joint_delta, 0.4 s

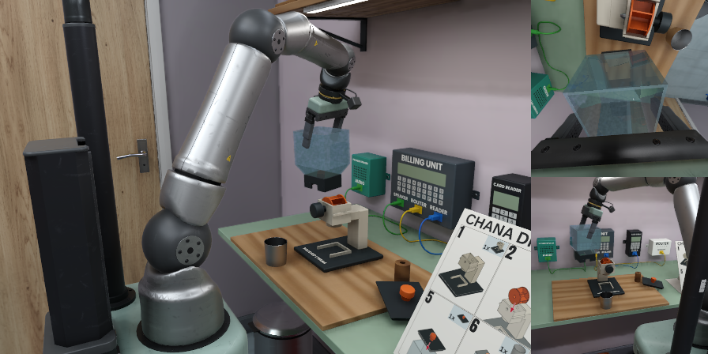R joints -9 24 24 80 9 69 105, 516 318 311, -3 34 -94, -97 -23 -5, 96. Torso joints 533. Camera -105 -712 505, 39 89 -24, 91 -41 -3

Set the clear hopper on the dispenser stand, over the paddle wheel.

R567368472636554466506496
